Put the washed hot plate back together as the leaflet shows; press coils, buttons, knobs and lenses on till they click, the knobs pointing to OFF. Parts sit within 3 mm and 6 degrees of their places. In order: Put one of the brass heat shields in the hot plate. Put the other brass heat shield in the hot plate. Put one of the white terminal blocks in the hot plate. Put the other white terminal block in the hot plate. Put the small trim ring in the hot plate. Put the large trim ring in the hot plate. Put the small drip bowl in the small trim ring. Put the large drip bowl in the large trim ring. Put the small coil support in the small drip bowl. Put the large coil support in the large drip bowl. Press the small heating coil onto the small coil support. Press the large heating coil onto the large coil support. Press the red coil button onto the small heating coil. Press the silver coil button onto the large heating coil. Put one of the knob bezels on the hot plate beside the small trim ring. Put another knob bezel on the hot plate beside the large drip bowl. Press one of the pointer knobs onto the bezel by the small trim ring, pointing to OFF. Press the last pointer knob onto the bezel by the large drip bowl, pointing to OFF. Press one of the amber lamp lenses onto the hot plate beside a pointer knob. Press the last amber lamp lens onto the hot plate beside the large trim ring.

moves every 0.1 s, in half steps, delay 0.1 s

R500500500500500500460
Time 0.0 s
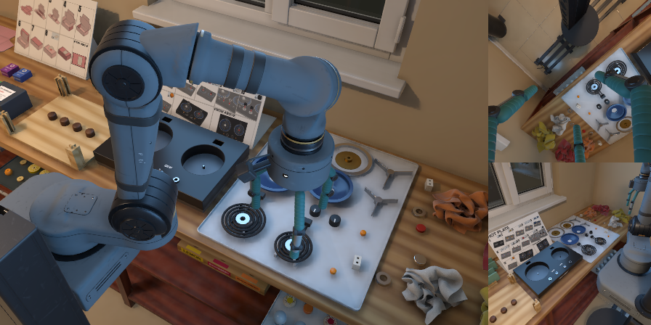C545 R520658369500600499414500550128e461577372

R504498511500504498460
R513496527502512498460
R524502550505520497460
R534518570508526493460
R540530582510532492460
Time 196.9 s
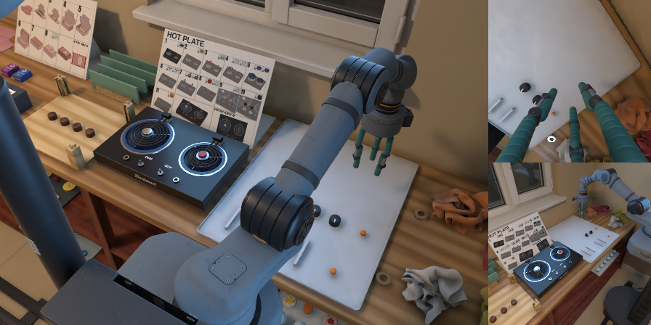C545 R594712458500600500550500587054e559616414

B499438500
B499442500
B500447500
B500456500
B500466501
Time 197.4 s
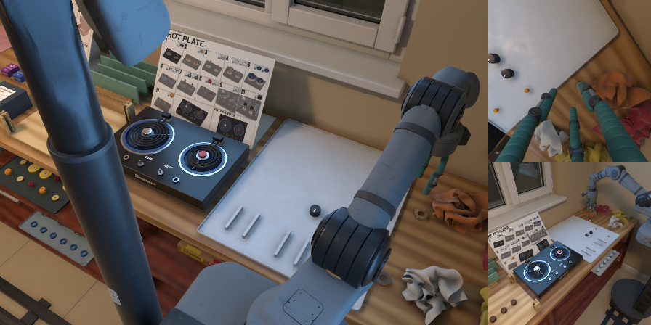C545 R619712443500600500550500587054e581616401

B500477501
B500489500
hold
hold
hold
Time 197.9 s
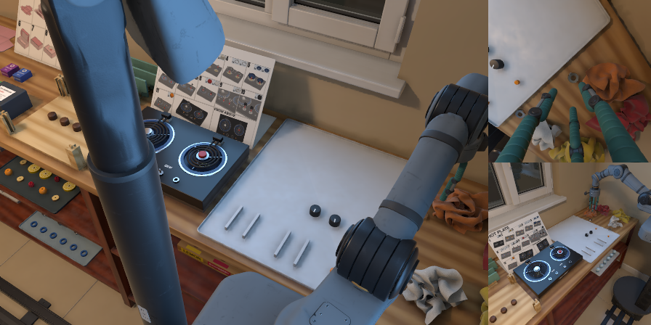C545 R625712439500600500550500587054e591616396

hold
hold
hold
hold
R502518502
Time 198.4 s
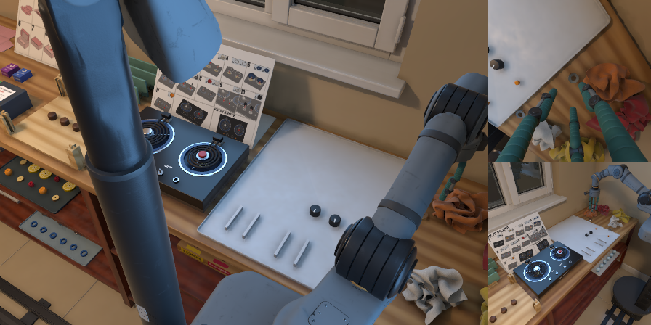C545 R625712439500600500550500587054e591616396

R505540507
R508560512
R509570514
R508564510
R505548507
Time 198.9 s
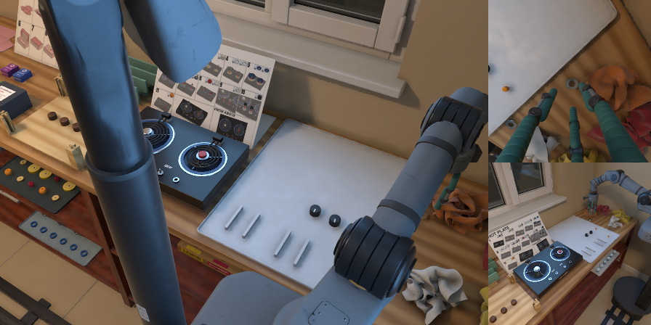C545 R627727442500600500550500587054e593628400

R503528507
R501518504500502500500
R502512502
R502508502
hold
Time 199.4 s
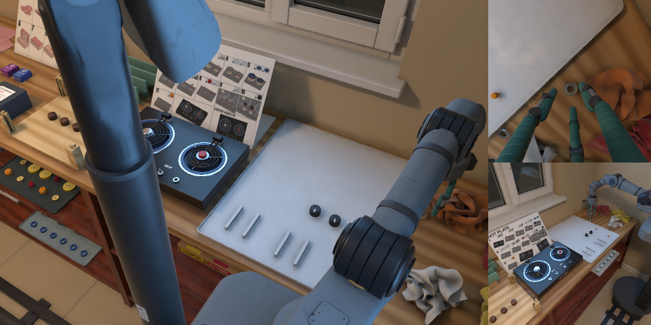C545 R628732443500600500551500586054e594633401

R500502500
hold
hold
hold
R500514500
R502530498
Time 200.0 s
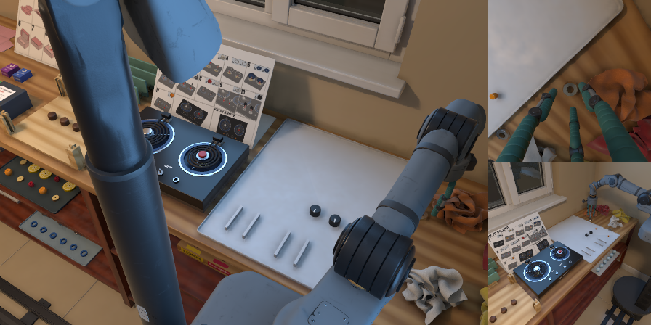C545 R628734442500600500551500586054e594634401

R504538501
R504536501
R502528500
R500518500502498498475
R500510500
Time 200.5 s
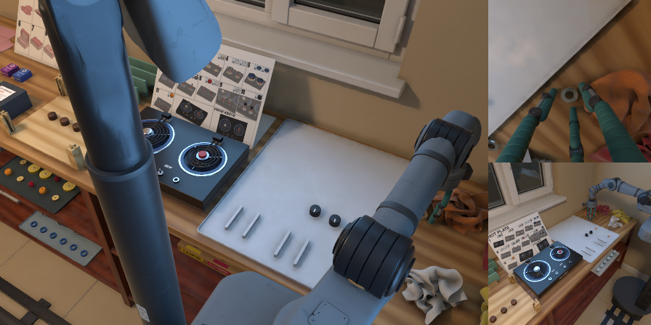C545 R628742442500600500550500586054e595640402

R500504500500500500500
hold
hold
hold
hold
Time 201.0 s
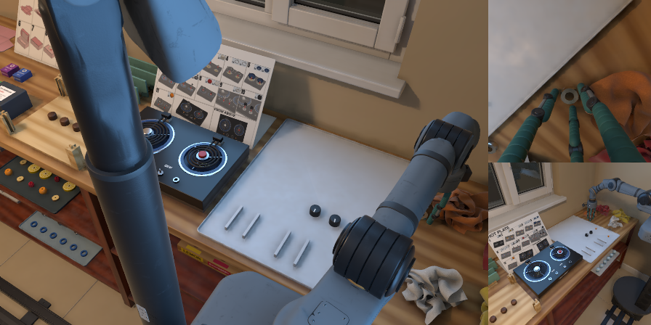C545 R628742442500600500550500586040e595641402

hold
hold
hold
hold
R500478500
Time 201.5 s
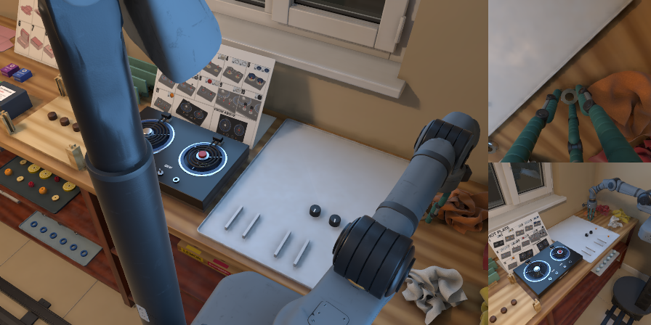C545 R628742442500600500550500586038e595641402

R498456500
R480442498
R454442495
R426450495
R403462494
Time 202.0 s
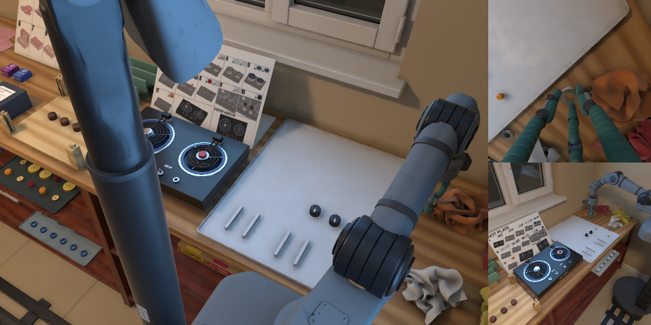C545 R622730442501600501550499586037e592628401

R393472492
R391478492
R393480492
R393480492
R391482492
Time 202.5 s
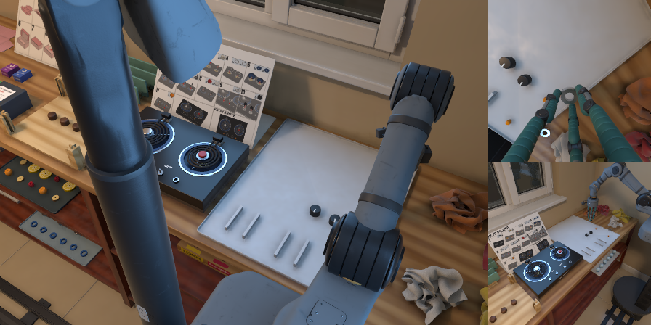C545 R590722440501600501550499587037e571607402

R389484491
R393484492
R391484492
R391486492
R391486494
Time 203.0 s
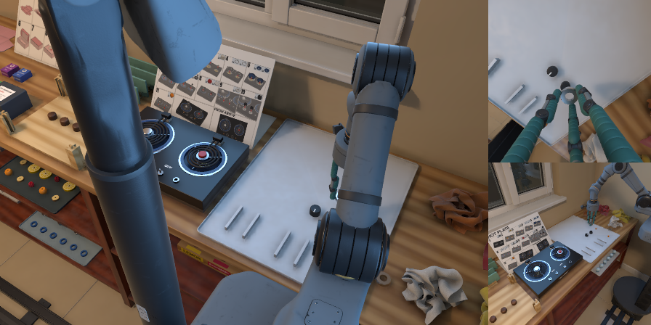C545 R561718439500600501550499587037e552598402

R393486494
R391486492e434486492
R393488492
R393488492
R391488492
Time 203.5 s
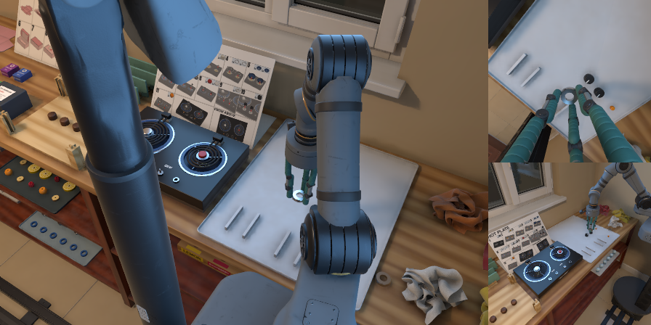C545 R534715437501600501550499587037e536594401

R391488494
R393490492
R399490493
R417492495
R442494496
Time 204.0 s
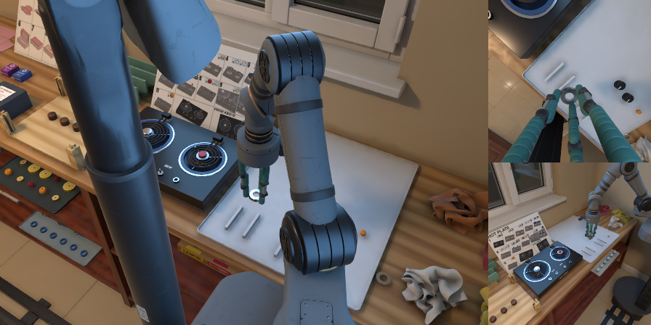C545 R504711435501600500550499586037e515592398

R472496498
R492498500
hold
hold
B500503500
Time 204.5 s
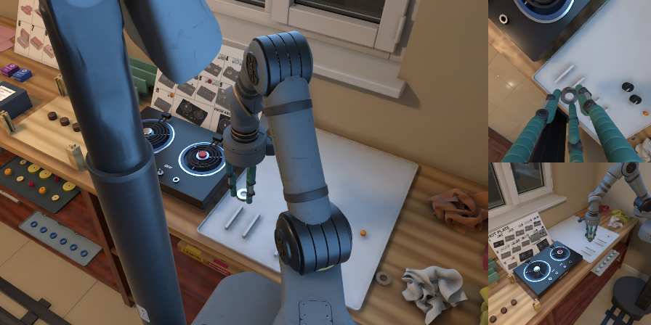C545 R500711435500600500550500587037e512592398

B500512500
B500524500
B500536500
B500546500
B501555500
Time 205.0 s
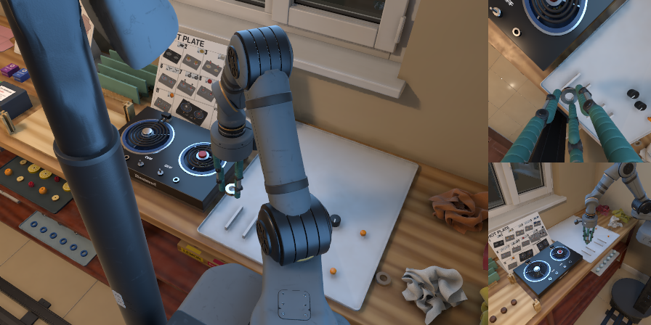C545 R490711441500600501550500587037e505592402

B501560499
B500563499
B500564500
B500563500
B500557500
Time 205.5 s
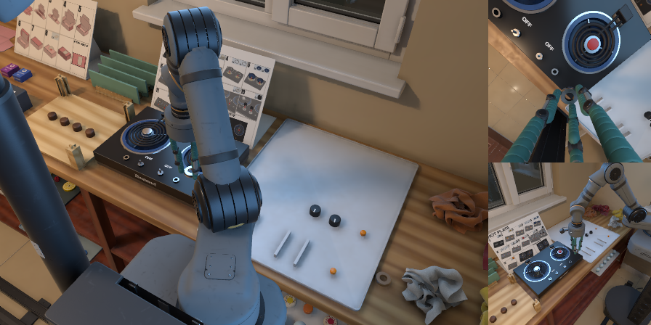C545 R458711460500600500550500586037e470592422

B501551500
B501541500
B500531499
B499519500
hold
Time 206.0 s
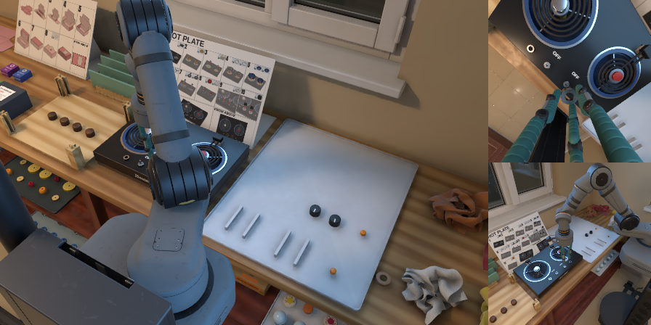C545 R440711470500600500550500586037e453593433

hold
hold
hold
hold
hold
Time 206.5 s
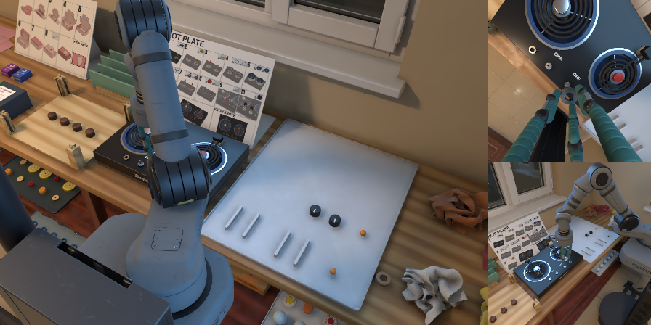C545 R441711470500600501550500586037e453592433

hold
R500502500
R498520500
R498538502
R498546502
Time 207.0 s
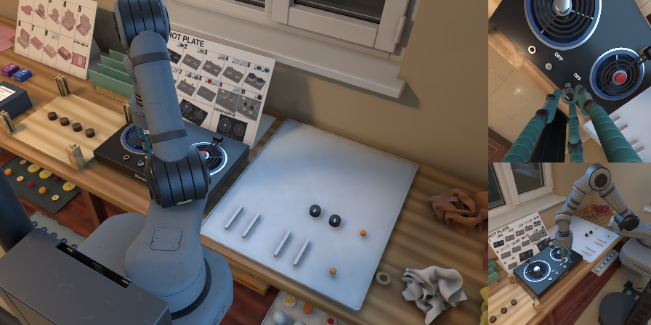C545 R440715470500600500550500586037e452595435

R497542504
R498532502500500500500
R500520500
R500512500
R500508500
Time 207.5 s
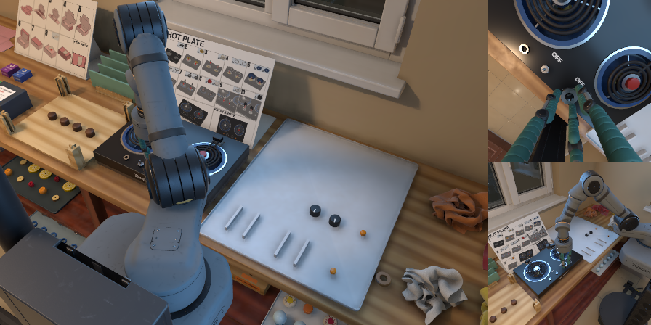C545 R440723471500600500550500586037e450599440

hold
hold
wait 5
R500502500
R496506501
R496508501
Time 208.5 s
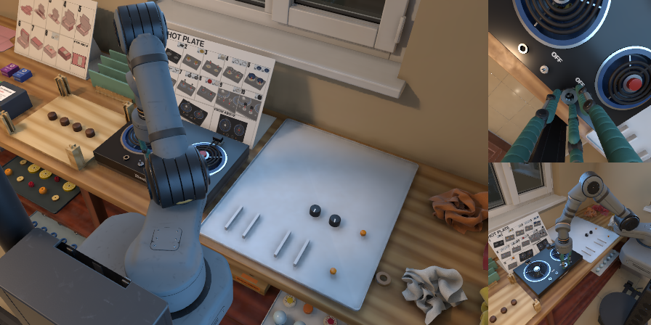C545 R440724470500600500550500586037e450600440

R498510502
R500510500
R500508500
R500508500
R500510500
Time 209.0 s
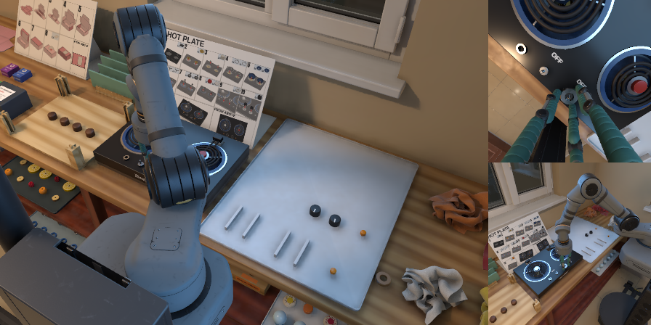C545 R439727471500600500550500586037e449602442

R500508500
hold
R500500500
hold
hold
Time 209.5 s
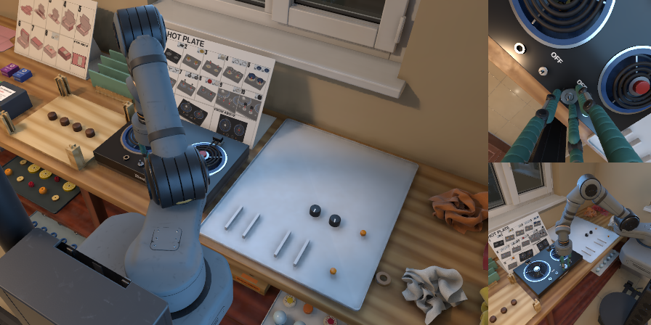C545 R439727470500600500550500586037e449602442

hold
hold
hold
R500500500500500500515
R500500500500500500512
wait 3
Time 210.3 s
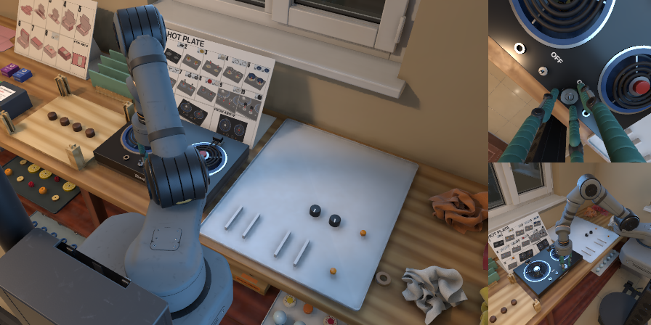C545 R439727470500600500550500586050e449602442

hold
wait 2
R500478500500500500512
R505458497500498500500
R528452485500490500500
R555458471500482502500
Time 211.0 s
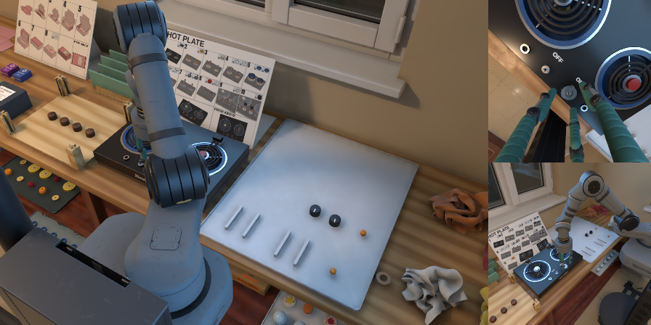C545 R441720469500600500547500588062e451597438

R578470461502476502500
R592484452502472502500
R592494450500472502500
R594498450500472502500
R594502450500472500500
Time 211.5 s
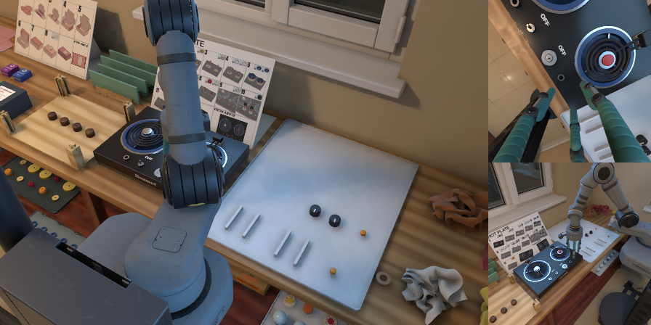C545 R465716457497600502524499597062e470589428

R594502450500472500500
R594504450502472502500
R594506450502472502500
R594508450502472500500
R594508450502470500500e585506454
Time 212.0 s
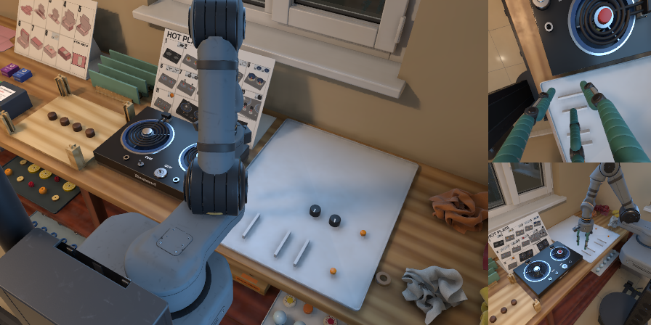C545 R491717443496600503498497600062e492587420

R594508450502470500500e589514445
R595508448502472502500e585512444
R595510448502474502500e580512447
R594512452502472500500
R594510452504472501500
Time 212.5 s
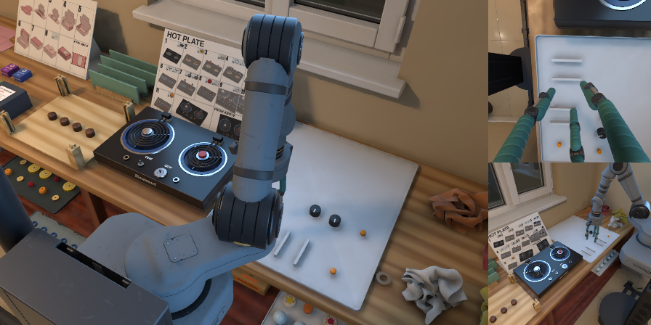C545 R516720429494600503470495595062e514591406

R594512450504472501500
R595512448502472500500
R594514450502472498500
R594514452504472499500
R594514450504472499500
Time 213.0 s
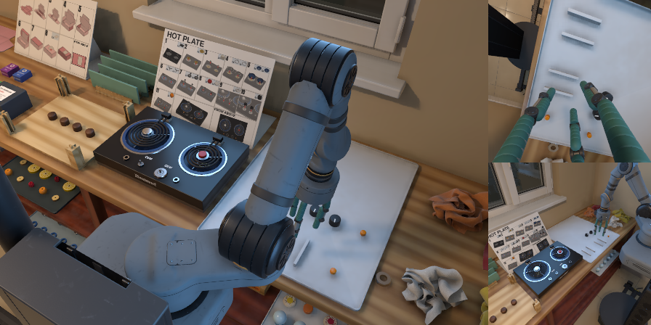C545 R542723415491600505447492584062e533596392

R595516448504472499500
R594518452504472499500
R594518452504472499500
R592518452502472498500
R592522452502472498500
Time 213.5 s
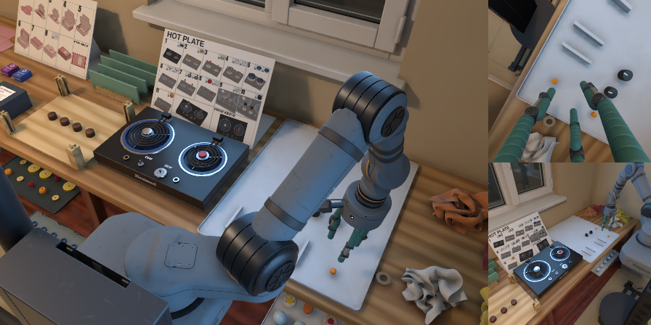C545 R567728401490599506426488567062e550604380

R587522455504474499500
R569520463504480499500
R550518474502484498500
R532514484500488498500
R520510492500494498500
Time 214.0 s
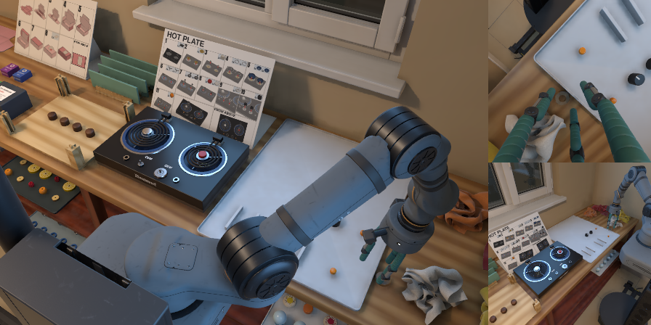C545 R584733392488599506415486552062e560613373

R511508494
R507506497500498498500
hold
hold
R500500500
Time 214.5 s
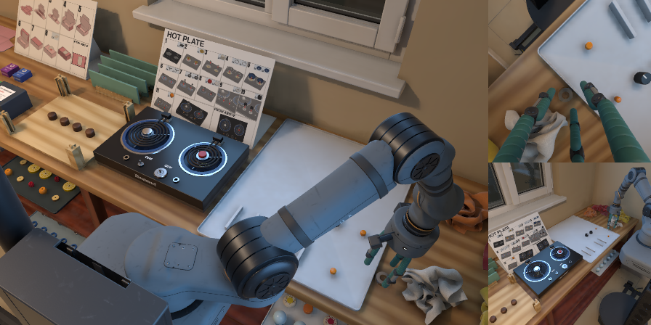C545 R585734392488599506414487550062e561614372

hold
hold
R500510502
R497520504
R497526505
R499524504
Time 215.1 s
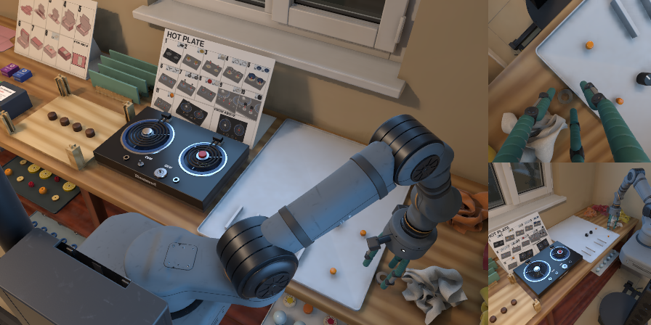C545 R585737392488599506414487550062e562616373

R498522502
R498518502500500498476
R500512502
hold
hold
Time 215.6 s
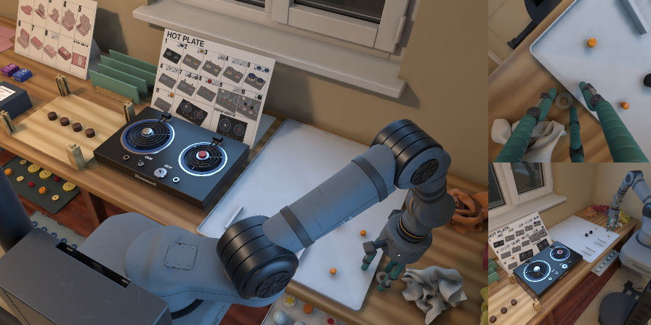C545 R585742393489599506414487550049e563619374

R500500500
hold
hold
hold
hold
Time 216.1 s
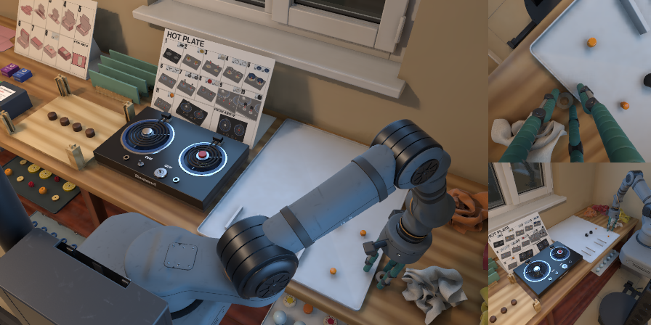C545 R585742393489599506414487550045e563619374

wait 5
R500480500
R496458501
R471450512500498502500
R445454527500494502500
R424464541500492500500
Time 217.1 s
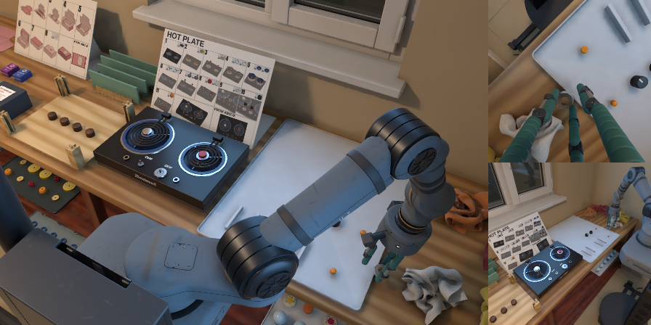C545 R579732395489599507413487548045e557610375

R411470547500492502500e447462530
R406474548500492502500
R405478546500492502500
R406480548500490502500
R406482550500490502500
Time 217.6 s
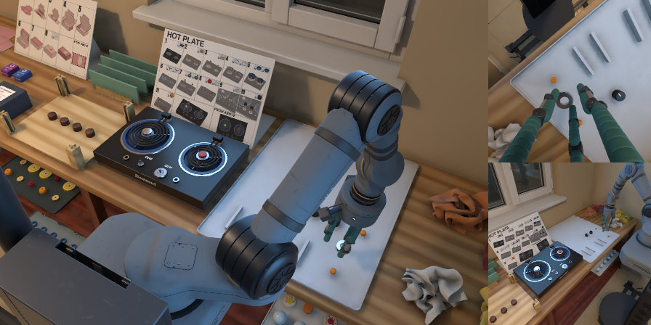C545 R554725408489599505410488541045e542600385

R406482550500492502500
R404482548500492502500
R404484548500490502500
R406486550500490502500
R404486549502492502500
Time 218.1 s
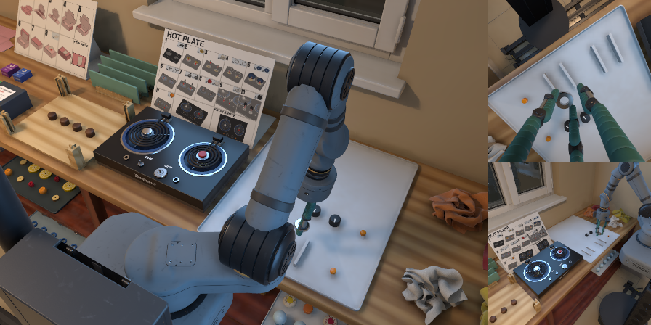C545 R529721422489599504407488534045e525594396

R404486548502492502500
R406486548500492502500
R406486548500492502500
R404488549500490502500
R404490549500490500500
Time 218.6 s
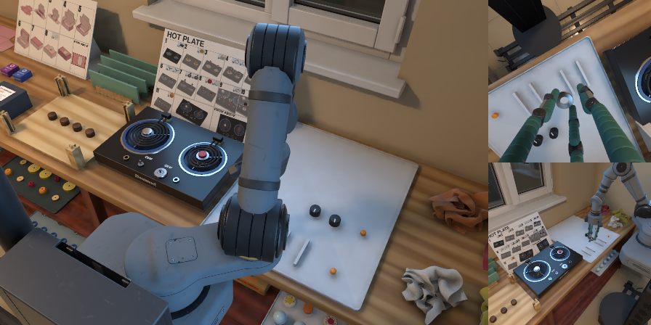C545 R503717435488599503404488526045e508591406

R406490550500492500500
R406490550502492502500e443502527
R406490548502492502500e443504527
R404490548500490502500e443508529
R404492549500492500500e441510531
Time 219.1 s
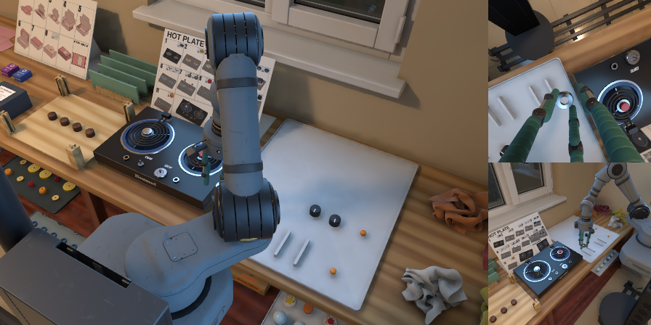C545 R477715449488599502403487518045e491592415

R404494549502492500500e437510536
R404496549502492502500e439510536
R404496548502492502500e439516536
R406498548502490500500e440522532
R404498549502490500500
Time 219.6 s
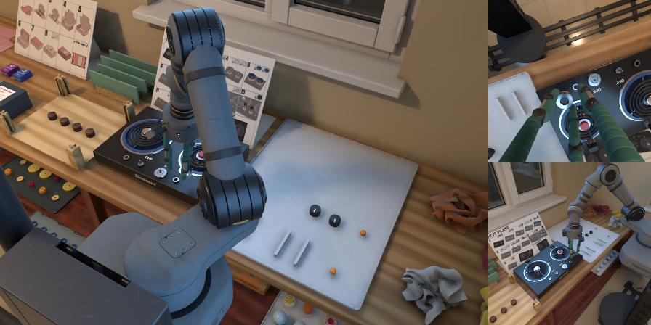C545 R451714463487599501401487511045e474596425

R402502549502492502500
R406504550502492502500
R408510548502492500500
R413516545502492500500
R431522535502494500500
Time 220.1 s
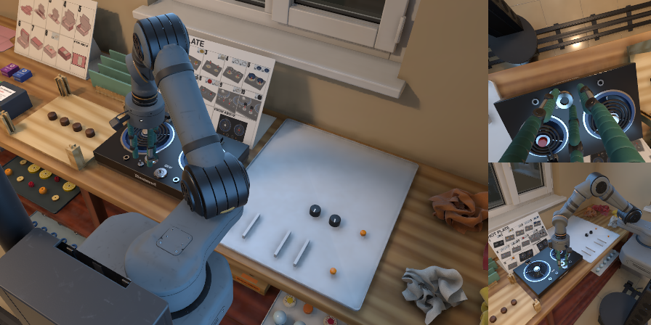C545 R426716476487599500401487503045e456605436

R454526523502496500500
R477524512
R495518505502498502500
R500512502
R502510500
